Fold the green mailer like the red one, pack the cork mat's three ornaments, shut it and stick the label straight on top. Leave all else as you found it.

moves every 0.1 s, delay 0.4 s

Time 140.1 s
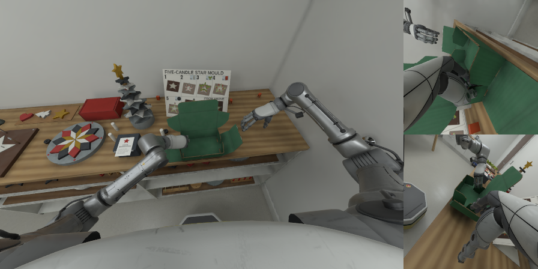C553 R566633365492600499401492489104t509490633i525613635m507612636r488613631e625592290 L468655357495577563400498494000t518454632i525441635m506442634r489444631e391627260 E496553

R500520501500499502500t500506502i500496502m500499500 Lt499473486
R499533502499499503500t500502501i500498501r500499500 Lt499473486
R496539502499499504500t500503500i500497500m500497500r500498500 Lt499473486
R488528500500499504500t501503500m500496500r500495500 Lt499473486
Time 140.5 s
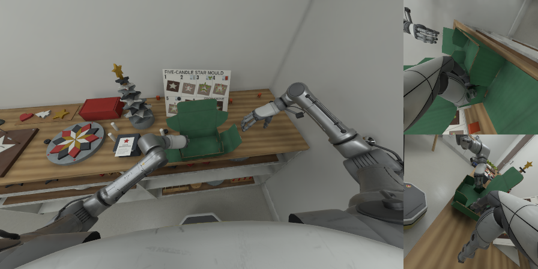C553 R567633364492600499401492489104t509490633i525613635m507612636r488613631e625592290 L468655357495577563400498494000t518454632i522441635m506442634r489444631e391626260 E496553

R472502496500499505500t500502500i500497500m500496500 Lt499473486
R459482493500499507500t501503500i500496500m500496500r500495500 L499499498t499473486
R453479492500500508500t501504500m500496500 Lt499473486
R454486492499500508500t501505499i500497500m500495500r500495500 Lt499473486
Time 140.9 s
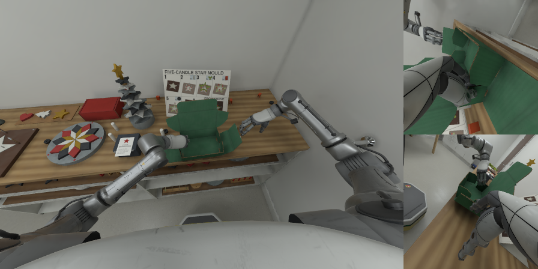C553 R566643365488599498401488488101t509493634i525609636m506611636r489611631e621597290 L468655357495577563400498494000t518454632i524441635m506442634r489444631e391626260 E496553

R457493493499499508500t500500499i500497500m500496500 Lt499474486
R461499494499499508500t500502500m500495500r500495500 Lt498474487
R465504494499499507500t501504500i500497500m500496500 Lt498474487
R469508494499499506500t501504500i500498500m500495500r500495500 Lt498474487
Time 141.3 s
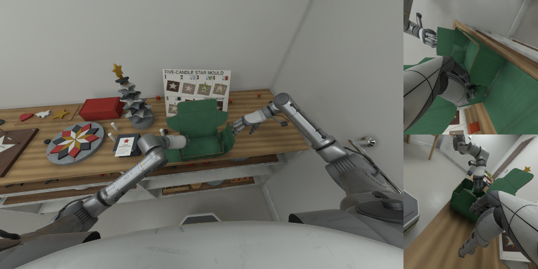C553 R551642364478598497403478487089t510498635i525603636m506604636r489604631e617602291 L468655357495577563400498494000t518454632i524441635m506442634r489444631e391627260 E496553

R472511495500500505500t501504500i500497500m500496500r500496500 Lt498474487
R477513495500500503500t501504500m500495500r500495500 L500500499t498474487
R483513496500499501500t501504500i500498500m500496500r500496500 L500501497503500501500t498474487
R488513498t501504500i500495499m500496500r500495500 L501502496505500501500t498474487
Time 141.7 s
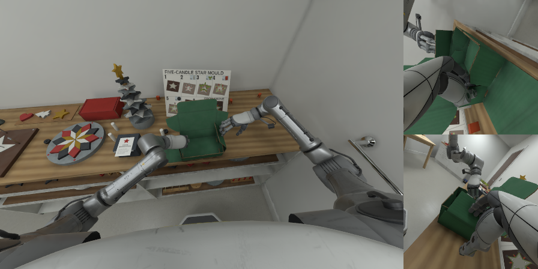C553 R534642361468595495406467486081t511502634i525599636m506598636r489599631e610607292 L468655357495577563400498494000t518455632i524441635m506442634r489445631e391627260 E496553

R490512498t501504500i500492499r500496500 L501503496506501501500t498474487
R493512498500499499500t501504500i500491500m500495500r500495500 L500502496505501501500t498474487
R495512498501499498500t501504500i500496500m500500501r500496500 Lt497474487
R497510499501499497500t501504500i500495500m500501500r500495500 Lt497474487
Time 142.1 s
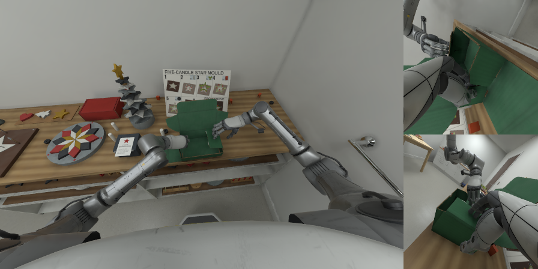C553 R524647360463593494408463486071t511507634i525596636m506591635r489593631e604612292 L468655357494576564400498494000t518455632i524441635m506442634r489445631e391627259 E496553

R498511499501499496500t501504500i500501500 Lt497474487
R499512499501499495500t501504500r500495500 Lt497474487
R501513499501499493500t501504500m500500501r499500500 Lt497474487
R502514499501500491500t501504500m500500501r500500501 Lt497474487
